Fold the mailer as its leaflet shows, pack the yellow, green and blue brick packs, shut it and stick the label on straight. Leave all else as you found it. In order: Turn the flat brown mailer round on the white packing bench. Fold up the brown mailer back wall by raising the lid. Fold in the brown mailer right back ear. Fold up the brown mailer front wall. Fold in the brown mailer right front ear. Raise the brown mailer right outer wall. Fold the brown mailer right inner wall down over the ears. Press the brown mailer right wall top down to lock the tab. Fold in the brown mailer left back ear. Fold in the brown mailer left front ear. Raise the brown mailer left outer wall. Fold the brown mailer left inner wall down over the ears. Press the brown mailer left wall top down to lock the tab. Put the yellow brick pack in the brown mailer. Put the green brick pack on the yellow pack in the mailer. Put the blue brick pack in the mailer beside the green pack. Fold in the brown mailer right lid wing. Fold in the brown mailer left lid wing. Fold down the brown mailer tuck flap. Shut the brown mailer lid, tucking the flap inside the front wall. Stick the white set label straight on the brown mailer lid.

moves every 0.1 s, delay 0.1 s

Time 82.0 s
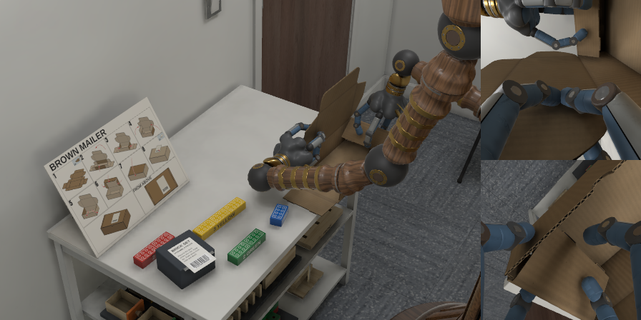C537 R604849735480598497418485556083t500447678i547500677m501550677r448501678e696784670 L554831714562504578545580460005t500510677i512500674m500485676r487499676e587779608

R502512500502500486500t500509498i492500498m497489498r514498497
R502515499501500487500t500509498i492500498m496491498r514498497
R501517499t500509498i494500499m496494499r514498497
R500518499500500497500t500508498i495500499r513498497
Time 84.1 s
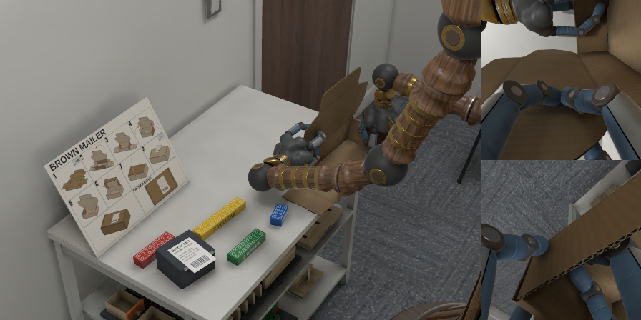C537 R610857736506599509417500555036t500468675i512500666m505523671r466503676e692784671 L554831714562504578545580460006t500510677i512500675m500485676r487499676e587779608

R507500500504500497500t500520490i494500498m485489496r539490476 Lt501492496
R506499500503501497500t500518490m484492496r538490475 Lt501492495
Rt500518490i497500499m484493497r538490474 Lt501492495
Rt500520490i496501499m483490496r538490474 Lt501492495
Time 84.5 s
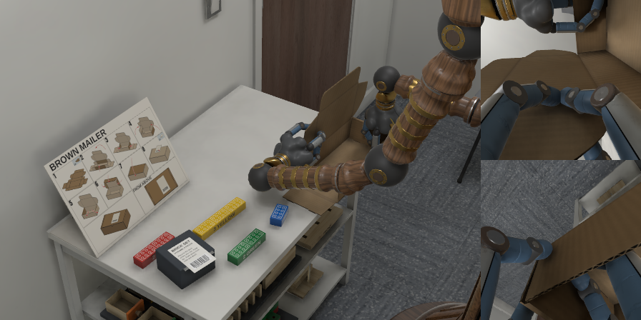C537 R613857736509599513417501556024t500474673i507500664m503517670r472502674e693784670 L554831714562504578545580460006t500510677i512500675m499485676r487499676e587779608

R501500500501500499500t500520489i496501498r538489474 L501501499t501492495
Rt500521489i495501497m488490495r538489473 Lt501492495
R500501499t500521488i496500497m492490495r539488472 Lt501492495
R500503499i495500496m493490494r538488471 Lt501492495
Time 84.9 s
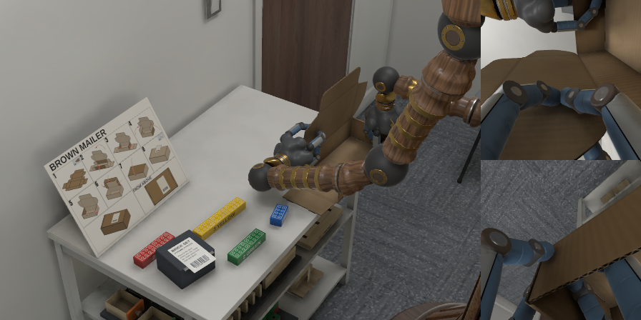C537 R613858736511599513417502556020t500476673i503501662m497516671r475502674e693784670 L554831714562504578546580460005t500510677i512500675m500485676r487499676e587779608

R500504499t499521487r539488471 Lt501492495
R500506499 Lt501492495
Rt499521486i499500499r539487470 Lt501492495
Lt501492495
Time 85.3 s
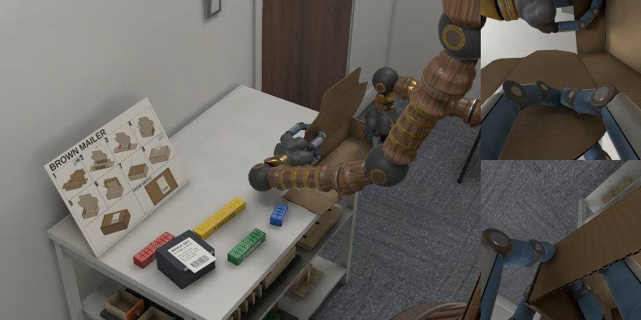C537 R613858736511598513417502556019t500476673i500500659m498515670r475503673e693784670 L554831714562504578545580460005t500510677i512500675m500485676r487499676e587779608

Rt499521487m492492496r538487471 Lt501492495
Lt501492495
Lt501492495
Rt499521487m492494496r538486470 Lt501492495
